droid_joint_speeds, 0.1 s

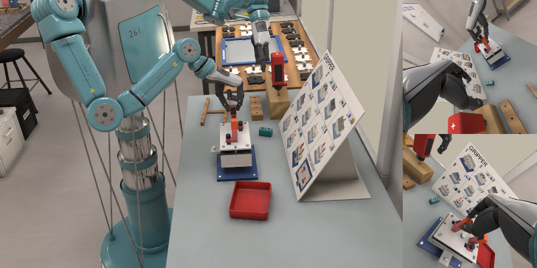R joints 29 12 -51 116 10 -85 29, 413 3 978, 6 2 -100, 88 48 6, 3, tips 15 35 124, 16 62 125, 7 45 64. L joints 15 48 -11 124 65 -79 -15, 393 242 1018, 0 0 -100, -64 77 0, 37, tips 15 -11 124, 15 -82 126, 6 -44 75. Torso joints 411. Base. Camera 1004 -1034 1599, -49 71 -51, 85 52 -9

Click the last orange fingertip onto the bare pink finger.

[0.00, 0.00, 0.00, 0.00, 0.00, 0.00, 0.00, 1.00, 0.000, 0.000, 0.000, 0.000, 0.000, 0.000, 0.000, 0.000, 0.000, 0.00, 0.00, 0.00, 0.00, 0.00, 0.00, 0.00, 0.61, 0.000, 0.000, 0.000, 0.000, 0.000, 0.000, 0.000, 0.000, 0.000, 0.000, 0.000, 0.000, 0.00]
